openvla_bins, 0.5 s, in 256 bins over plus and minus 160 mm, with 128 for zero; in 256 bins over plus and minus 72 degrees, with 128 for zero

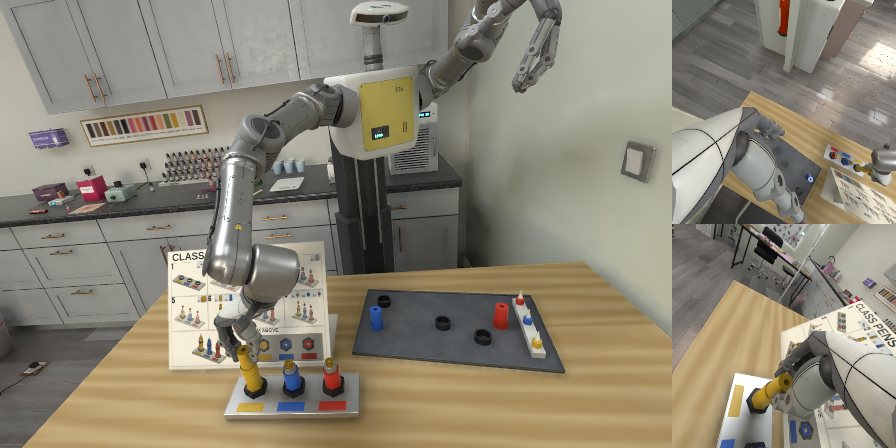R -179 257 664, 13 91 40, -88 -8 46, 20, tips 15 31 134, 26 68 136, 6 67 135, -11 47 60. L 250 -266 542, -58 69 44, -59 -72 36, 104, tips 9 10 133, 25 -112 135, 6 -113 135, -11 -113 131. Base. Camera 593, -12 -91 -40

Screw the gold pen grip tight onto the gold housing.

128 128 128 127 125 127 69 127 117 130 129 137 129 128 135 129 128 128 128 128 128 128 128 128 128 255 128 128 128 128 128 128 128 128 128 128 128 128 128 128 128
